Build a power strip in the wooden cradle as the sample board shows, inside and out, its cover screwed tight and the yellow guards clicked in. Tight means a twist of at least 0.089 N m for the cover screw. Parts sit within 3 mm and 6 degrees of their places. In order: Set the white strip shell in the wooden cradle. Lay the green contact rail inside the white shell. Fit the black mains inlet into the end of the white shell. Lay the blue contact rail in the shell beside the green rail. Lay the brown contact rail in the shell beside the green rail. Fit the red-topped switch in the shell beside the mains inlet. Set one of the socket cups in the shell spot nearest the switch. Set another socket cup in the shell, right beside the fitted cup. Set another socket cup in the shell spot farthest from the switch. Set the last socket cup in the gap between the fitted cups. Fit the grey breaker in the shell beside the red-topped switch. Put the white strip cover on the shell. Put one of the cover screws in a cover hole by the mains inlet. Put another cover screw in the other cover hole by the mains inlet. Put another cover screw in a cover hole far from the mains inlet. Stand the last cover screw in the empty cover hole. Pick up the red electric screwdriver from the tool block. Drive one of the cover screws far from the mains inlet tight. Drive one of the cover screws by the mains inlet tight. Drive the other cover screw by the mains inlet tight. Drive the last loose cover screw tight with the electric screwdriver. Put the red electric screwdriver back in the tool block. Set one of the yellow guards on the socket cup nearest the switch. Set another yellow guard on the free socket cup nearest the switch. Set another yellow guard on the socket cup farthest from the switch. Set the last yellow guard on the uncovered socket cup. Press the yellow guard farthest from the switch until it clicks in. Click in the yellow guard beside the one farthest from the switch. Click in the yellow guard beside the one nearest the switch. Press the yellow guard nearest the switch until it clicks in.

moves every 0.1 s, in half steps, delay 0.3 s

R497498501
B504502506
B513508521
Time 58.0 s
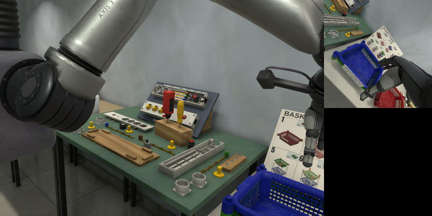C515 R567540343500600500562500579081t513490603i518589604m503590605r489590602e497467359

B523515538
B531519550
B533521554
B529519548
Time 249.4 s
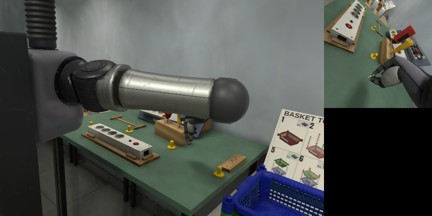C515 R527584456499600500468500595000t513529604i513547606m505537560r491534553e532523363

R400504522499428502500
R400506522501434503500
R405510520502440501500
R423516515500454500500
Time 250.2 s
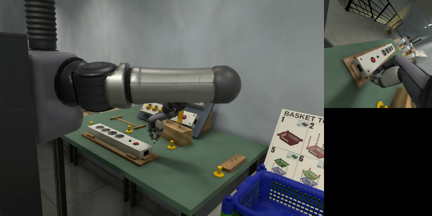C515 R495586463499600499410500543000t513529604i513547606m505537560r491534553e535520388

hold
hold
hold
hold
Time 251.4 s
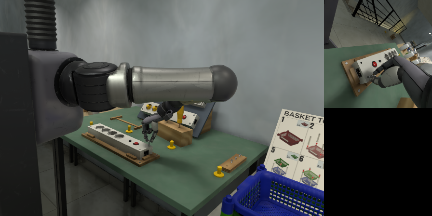C515 R492588464498600497407499537000t513529604i513547606m505537560r491534553e534520392

hold
R497502501e501506498
Re501508498
hold
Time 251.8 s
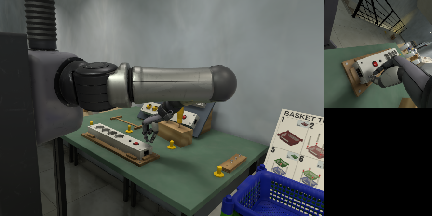C515 R492589464497600496407499537000t513529604i513547606m505537560r491534553e534520393

hold
hold
hold
R498500499
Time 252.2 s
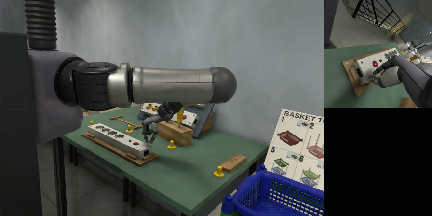C515 R492589464497600496407499537000t513529604i513547606m505537560r491534553e534521393

R498502499
R498506499
R498506499
R498506499
R498504499
R498504499
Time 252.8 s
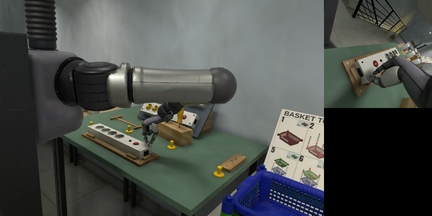C515 R492590464497600496407499537000t513529604i513547606m505537560r491534553e534521393

hold
R497502501
hold
R497500501502500501500
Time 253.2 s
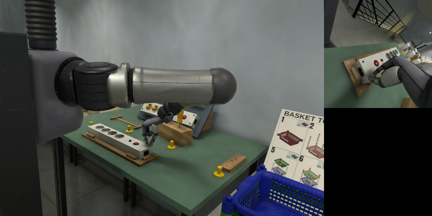C515 R492591463497600496407499537000t513529604i513547606m505537560r491534553e534522393

R498500499501500503500t500502500
Rt500501500i500499500
Rt500499500i500501500
Rt500498500i500503500
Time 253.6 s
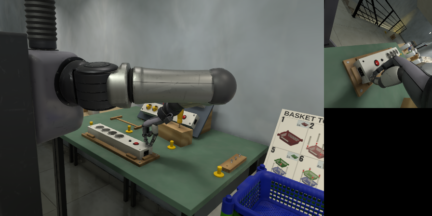C515 R492591464497600497407498537000t512529604i513547606m505537560r491534553e534522393

Rt500497500i499504500
Rt500496500i499505500
Ri499507500m500500501r500500501
Ri500505500r500500502
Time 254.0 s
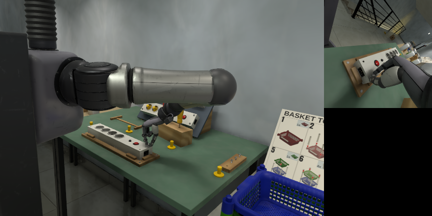C515 R492591463496600497407497537003t512527605i513548606m505537560r491534553e534522392

Rm500500502
Rm500500501
hold
hold
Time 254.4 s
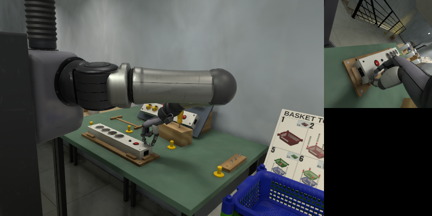C515 R492591463496600497407497537009t512524605i513554606m505537561r491534554e534522392

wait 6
R509480500500506500500
R523462497501514498500
R552460493501530498500
R577470489501546498500t500498500i499501500
R595484488501558498500
R600492488501564498500
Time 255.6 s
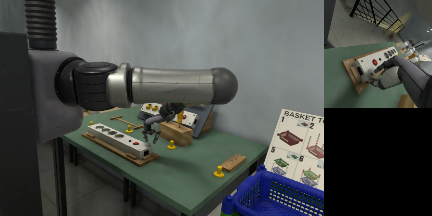C515 R494588463496600497409498541010t512524605i513555606m505537562r491534555e535521391

R598496487501568498500
R595498488501570498500
R593498489501572498500
R593498489499572497500
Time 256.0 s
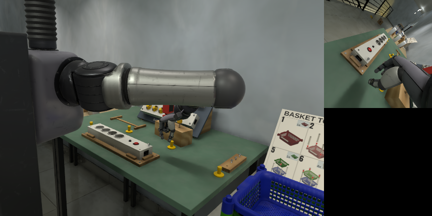C515 R510585462496600499427498569012t512522605i512556606m505537562r491534555e535521379

R591498489499572497500
R591500489499572497500
R590500490499572497500
R592498491499572497500
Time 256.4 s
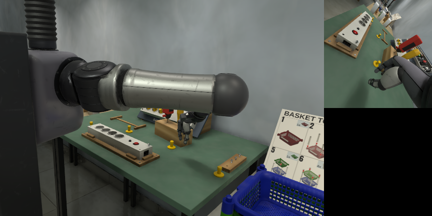C515 R526585460497600500462499592012t512522605i512556606m505537562r491534555e533522369

R592498491501572498500
R593500489501572498500
R595502488499572497500
R597506489498570499500
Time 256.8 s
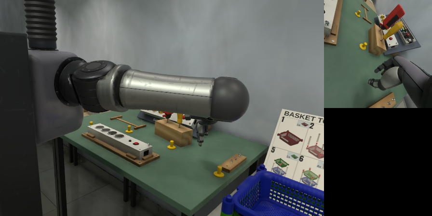C515 R540585458498600500497500600012t512522605i512556606m505537562r491534555e532523364

R599512490498568499500
R595522490498562499500
R577532491499550497500
R555536494499534497500e508504526
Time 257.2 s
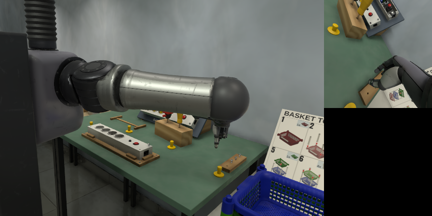C515 R558586456499600500542500591012t512522605i512556606m505537562r491534555e532523364

R530528496
hold
hold
hold
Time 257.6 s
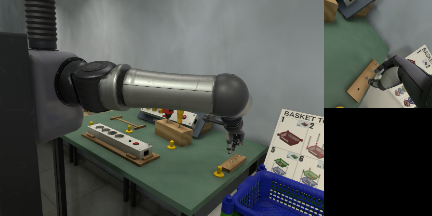C515 R571591455499600500565501576012t512522605i512556606m505537562r491534555e533522369

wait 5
R498516499502502501500
R496534498t501506500i501494500
R496544498i501493500
R497540501t500506500i501493500
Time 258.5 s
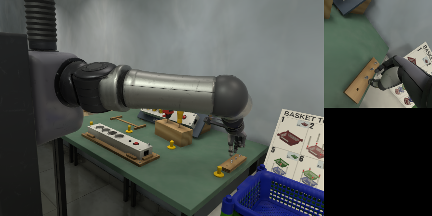C515 R572592454500600500566500575012t512522605i512556606m505537562r491534555e533523370

R497526501t500506500i501493500
Rt500505500i501493500
Rt500506500i501493499
Rt500503499
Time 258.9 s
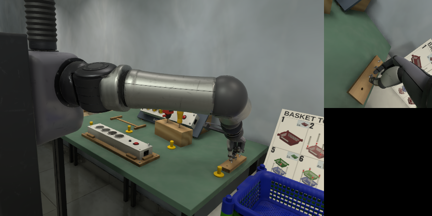C515 R572599454499600500567500574004t513527605i513550606m505537562r491534555e534524372

Ri500496498m500500499r500500499
Ri500497499m500500498
hold
hold
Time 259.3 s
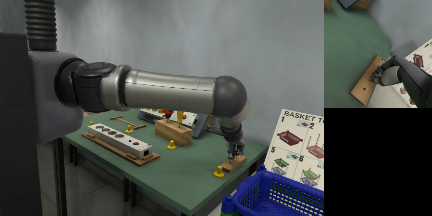C515 R572600454499600500567500574000t512529606i514546606m505537562r491534555e534524372

Rt501502499i500499500
Rt500501500i500501500m500500501
Rt500499500i500502500
Rt500497500i500503500
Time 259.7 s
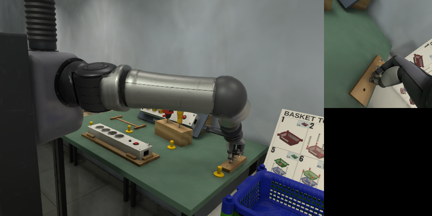C515 R572600454499600500567500574001t512528605i514545606m505537560r491534554e534524372

Rt500496500i499505501
Rt500493500i498512500r500500501
Rt500493499i498515499m500500501
Rt500498499i499509498
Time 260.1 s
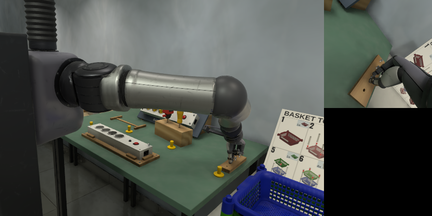C515 R572600454499600500567500574003t512525605i514545606m505537561r491534554e534524372

Rt501501499i500504499
Rt501503500
hold
hold
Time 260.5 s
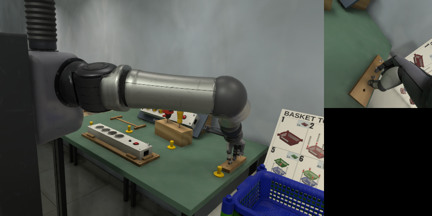C515 R572600454499600500567500574015t512519605i512557605m505537562r491534555e534524372

R498490499
R499474502
R499460502
R499454502
R500462500498500499500
R500476500
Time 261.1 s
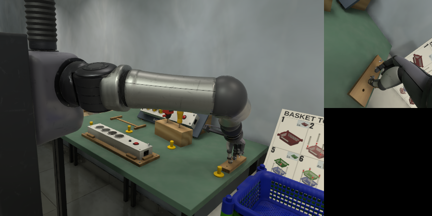C515 R572599454499600500567500574012t513522605i513557605m505537562r491534555e534524372

hold
R497494501
hold
hold
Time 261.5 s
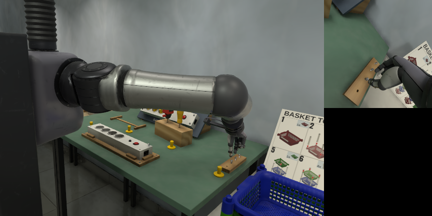C515 R572593454500600500567500574012t513522605i513557605m505537562r491534555e533523370

hold
R497500497500498500500
R496500494
hold
R495498496501500498500
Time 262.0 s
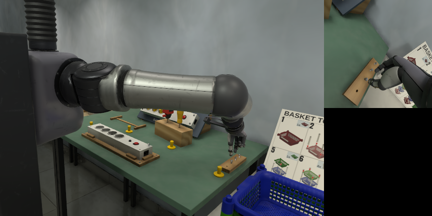C515 R572592454500600500567500574012t513522605i513557605m505537562r491534555e533523370

hold
hold
hold
hold
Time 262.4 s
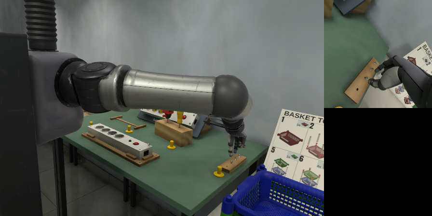C515 R572592454500600500566500575012t513522605i513557605m505537562r491534555e533523369

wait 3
R498518499
R497534497499500502500t500505500i500496500
R497544497
R497540497t500505500i500495500
R496526498t500505500i500495500
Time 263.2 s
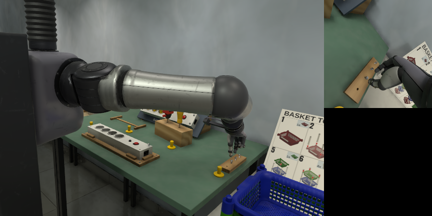C515 R571593453500600500566500575012t513522605i513557605m505537562r491534555e533523369

Rt500505500i501495500
Rt500505500i501495500
Rt500505500i501495500
Rt500502499i500498499
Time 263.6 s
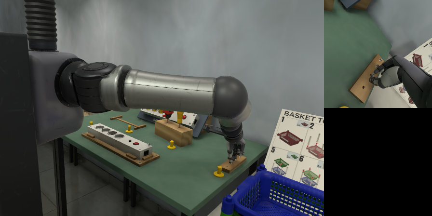C515 R571599453499600500566501575005t513527605i513553605m505537562r491534555e534524371

Rt500502499i500498499m500500499r500500499
Rm500500498
hold
Rr500501499
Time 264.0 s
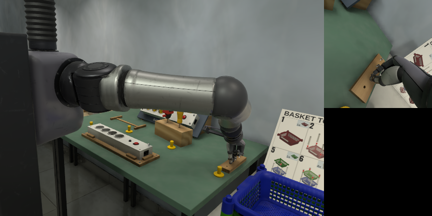C515 R571600453499600500566501575000t513531605i513549606m505537562r491534555e534524371

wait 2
R495476502500498500500
R487452500500492500500
R468432503500476500500
R446428502500458500500
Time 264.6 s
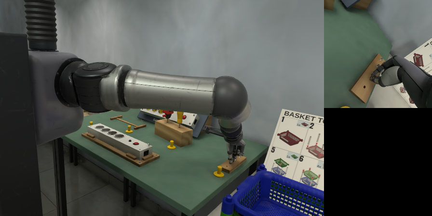C515 R571600453499600500566501575000t513531605i513549606m505537560r491534553e534524371

R427436502500444500500
R413450502500436500500
R407466502500432500500
R406478503500430500500
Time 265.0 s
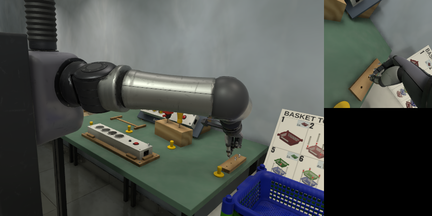C515 R567591453499600499557501582000t513531605i513549606m505537560r491535553e532524366

R406488503500428500500
R406492503500428500500
R407496502499426502500
R407498502499426502500
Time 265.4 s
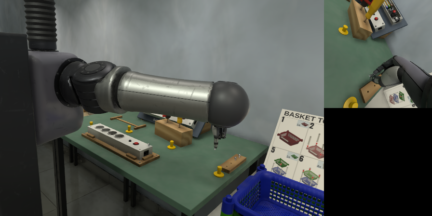C515 R554585453500600499528501596000t513531605i513549606m505537560r491535553e531525360

R409500502499426502500
R409500502500426500500
R411498503500426500500
R410498501500426500500
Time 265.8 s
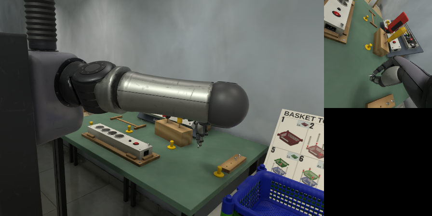C515 R537584453500600499481501598000t513531605i513549606m505537560r491535553e531525360

R409498502500426500500
R407500502500428500500e513490550
R407500502500428500500e511492558
R405500501500428500500
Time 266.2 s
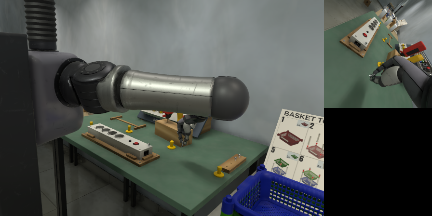C515 R524584454500600499446501584000t513531605i513549606m505537560r491535553e532523366

R403502502500430500500
R400504503500432500500
R403506502498438499500
R409510502500444500500
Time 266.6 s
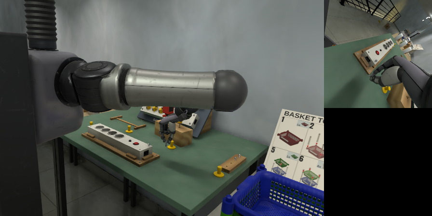C515 R507584454501600499413501550000t513531605i513549606m505537560r491535553e534521375

R428514500500458500500
R447518500500472500500
R470512499
hold
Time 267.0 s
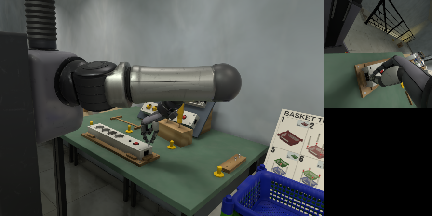C515 R493585454502600499402502519000t513531605i513549606m505537560r491535553e535518388

hold
hold
hold
hold
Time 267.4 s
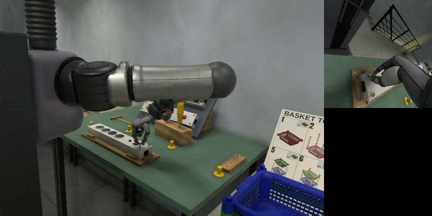C515 R484588454502600499400502503000t513531605i513549606m505537560r491535553e534518394

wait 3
R497500501502500495500
R497502501504500491500
R497502501504500491500
R497502501
R497502501
R497504501
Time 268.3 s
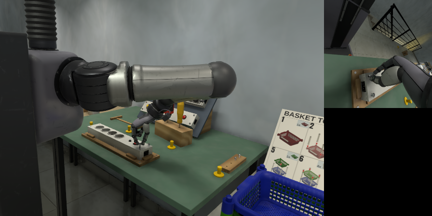C515 R484588454504600500400504503000t513531605i513549606m505537560r491535553e534518394

hold
R498504499
hold
hold
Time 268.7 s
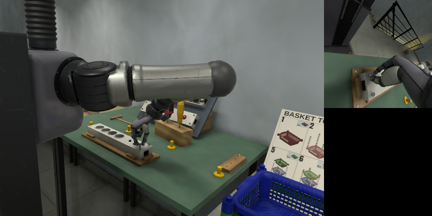C515 R484588455506600501400506503000t513531605i513549606m505537560r491535553e534518394

hold
R497500501
hold
hold
hold
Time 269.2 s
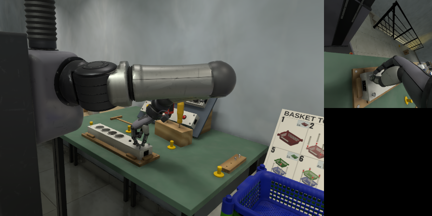C515 R484589455506600501400506503000t513531605i513549606m505537560r491535553e534518394

R498502499
R498504499
R498506499
R498506499
hold
R498504499
